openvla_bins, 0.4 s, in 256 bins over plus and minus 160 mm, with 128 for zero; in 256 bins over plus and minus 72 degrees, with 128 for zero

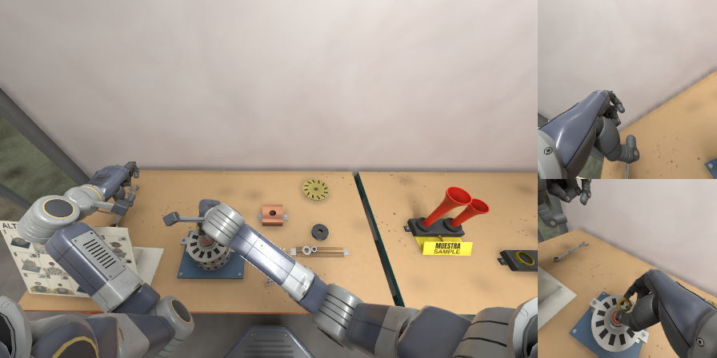R -204 140 647, -39 64 66, -16 -75 64, 14, tips 16 26 124, 15 65 126, 6 45 64, -10 42 57, -22 42 52. L -386 24 625, 0 29 96, -1 96 -29, 29, tips 16 -16 107, 16 -78 107, 7 -43 74, -10 -40 66, -22 -39 60. Base. Head 0 50. Camera 810, 0 -64 -77

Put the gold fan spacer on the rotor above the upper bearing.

127 135 136 128 128 128 0 127 124 129 127 132 129 128 128 127 128 129 127 128 128 128 128 128 128 128 128 128 78 128 128 128 128 128 128 128 128 128 128 128 128 128 128 128 128 128 128 128 128
